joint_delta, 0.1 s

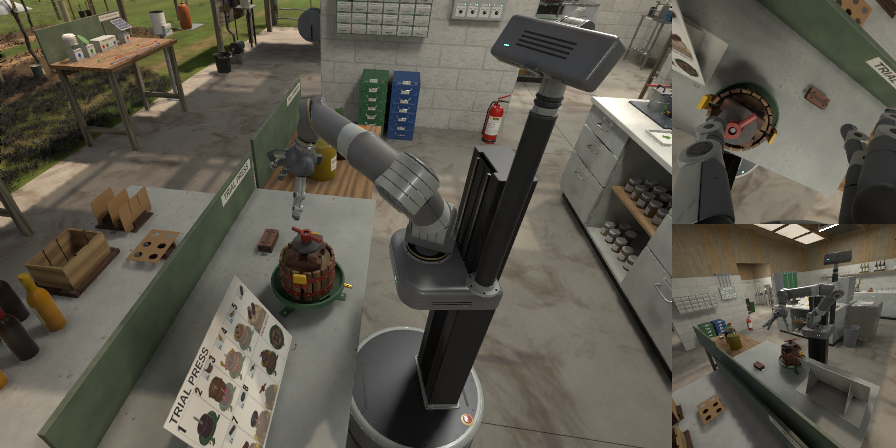R joints -65 49 -116 121 31 89 -24, 489 -130 1140, 31 -8 -95, 32 -93 18, 152, tips 0 -92 176, 30 123 159, 0 91 178, -30 124 157. Torso joints 743. Base. Camera 370 878 1790, -2 -79 -61, -100 2 1

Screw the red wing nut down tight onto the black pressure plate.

R474499455493475512499500t500500500i500503498m500500500r500500500 B500500500
